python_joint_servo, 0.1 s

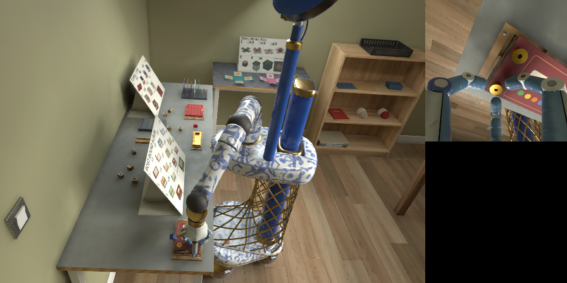R joints -86 68 -18 58 20 57 148, 187 595 42, 0 -1 -100, 17 -99 1, 32, tips 0 -24 133, 21 12 132, -21 12 133. Torso joints 593. Base. Camera 67 1292 1060, 10 -80 -59, -98 -17 7
arm.servo_j([-1.503, 1.194, -0.307, 1.011, 0.347, 0.988, 2.591])
arm.gripper.move(0.032)
arm.move_thumb(0.000, -0.024, 0.133)
arm.move_index(0.021, 0.012, 0.132)
arm.move_middle(-0.021, 0.012, 0.133)
torso.move(0.593)
base.move(0.000, 0.000, 0.000)

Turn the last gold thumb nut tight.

arm.servo_j([-1.474, 1.187, -0.241, 1.008, 0.271, 0.982, 2.289])
arm.move_thumb(0.000, -0.024, 0.132)
